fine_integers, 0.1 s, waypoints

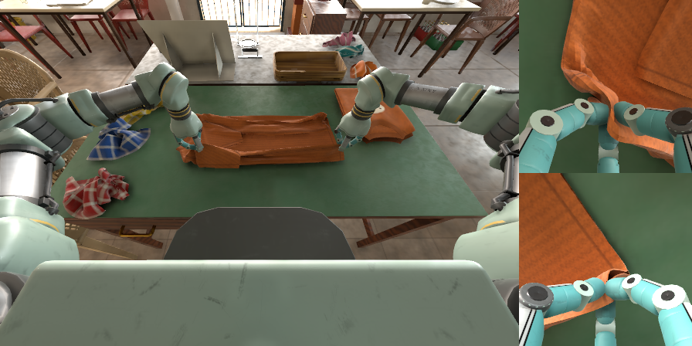R 529 -319 865, 0 -3 -100, -87 -49 1, 1, tips 0 -9 143, 7 4 143, -7 4 143. L 501 231 888, 0 4 -100, 97 -26 -1, 3, tips 0 15 143, 7 1 142, -7 -1 142. Base. Head 0 58. Camera 91 -1 1373, 53 0 -85, 0 -100 0
52898,-31882,86456,26937,-15657,269,103,0,-910,14281,683,411,14284,-729,430,14254,50091,23149,88815,-24704,-18912,-301,302,0,1507,14326,681,86,14201,-658,-53,14169,0,0,0,-5,10125

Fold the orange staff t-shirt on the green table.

53387,-31826,86091,26898,-15787,307,2481,0,1269,12764,-2103,-1199,11696,2075,-1191,11724,50582,23122,88459,-24638,-18953,-237,2268,0,-673,12992,-2302,1277,11682,2233,1339,11668,-66,-6,-1,-33,10099
